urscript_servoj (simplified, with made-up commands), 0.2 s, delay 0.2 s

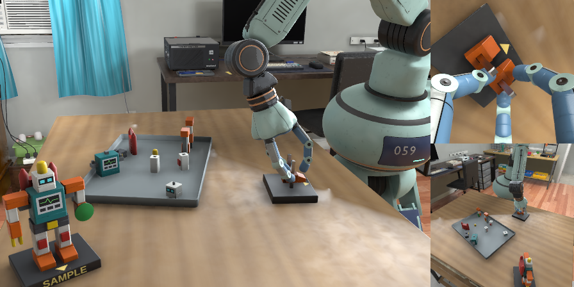R joints 63 44 94 29 60 -107, 252 -387 57, 14 40 -91, 90 33 28, 24, tips 0 -17 146, 19 11 146, -17 12 149. Torso joints 269. Base. Camera 1053 -667 423, -93 14 -35, 14 99 1
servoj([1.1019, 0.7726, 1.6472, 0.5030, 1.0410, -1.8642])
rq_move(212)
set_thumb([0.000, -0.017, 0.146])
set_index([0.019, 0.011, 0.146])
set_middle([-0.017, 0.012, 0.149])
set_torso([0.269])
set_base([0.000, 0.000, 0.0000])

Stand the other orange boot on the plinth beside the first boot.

servoj([1.1013, 0.7773, 1.6475, 0.5049, 1.0351, -1.8658])
rq_move(239)
set_thumb([0.000, -0.008, 0.142])
set_middle([-0.008, -0.001, 0.142])
